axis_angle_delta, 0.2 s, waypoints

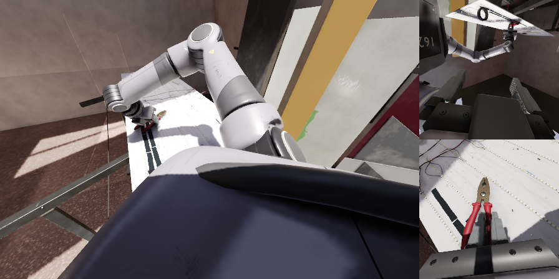R 476 -523 1013, 10 -69 -72, -99 -15 1, 14. L 341 58 1202, -4 -100 -7, 99 -5 10, 94. Camera 84 -83 1312, 24 -76 -60, -95 -30 0

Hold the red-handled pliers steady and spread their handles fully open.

right position: 0.0 0.0 -0.1; gripper: 0.0
